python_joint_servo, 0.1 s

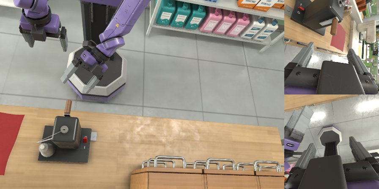R joints 141 29 58 96 100 103 -160, 474 -117 1165, 0 0 -100, 0 -100 0, 94. L joints 147 -1 27 114 -24 23 48, 561 -25 1058, 65 -54 -53, 0 -70 71, 94. Torso joints 773. Camera 885 82 1789, -38 17 -91, -2 98 20
right.servo_j([2.455, 0.513, 1.007, 1.673, 1.750, 1.790, -2.796])
right.gripper.move(0.094)
left.servo_j([2.570, -0.014, 0.467, 1.996, -0.423, 0.406, 0.843])
left.gripper.move(0.094)
torso.move(0.773)

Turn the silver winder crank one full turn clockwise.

right.servo_j([2.454, 0.513, 1.007, 1.672, 1.749, 1.790, -2.796])
left.servo_j([2.611, -0.003, 0.468, 2.051, -0.419, 0.419, 0.841])
